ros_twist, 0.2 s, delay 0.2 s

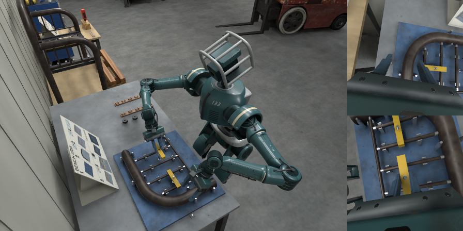R 443 10 102, -1 49 -87, 100 0 -1, 22. L 454 329 151, 55 -6 -83, -10 -100 1, 68. Base. Camera 766 785 1100, -35 -66 -67, -87 49 -1

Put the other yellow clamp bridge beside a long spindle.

right_twist: {linear: {x: 0.000, y: 0.000, z: 0.000}, angular: {x: 0.00, y: 0.00, z: 0.00}}
right_gripper: {position: 0.000}
left_twist: {linear: {x: 0.000, y: 0.000, z: 0.000}, angular: {x: 0.00, y: 0.00, z: 0.00}}
left_gripper: {position: 0.068}
cmd_vel: {linear: {x: 0.000, y: 0.000}, angular: {z: 0.00}}
